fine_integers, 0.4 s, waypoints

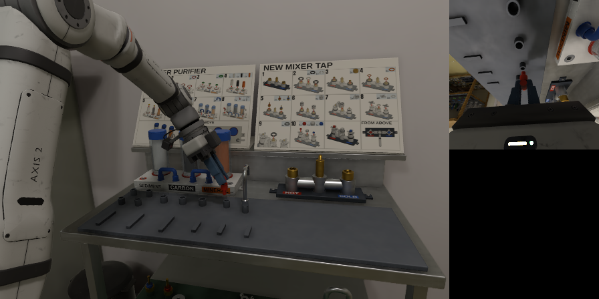R 560 -89 87, 3 -50 -87, 100 6 0, 12. Camera -92 -338 343, 91 33 -25, 33 -94 -4
56025,-8916,8743,18628,19761,-4952,1203

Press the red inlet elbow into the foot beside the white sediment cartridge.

59869,4503,12816,18537,19813,-4973,40
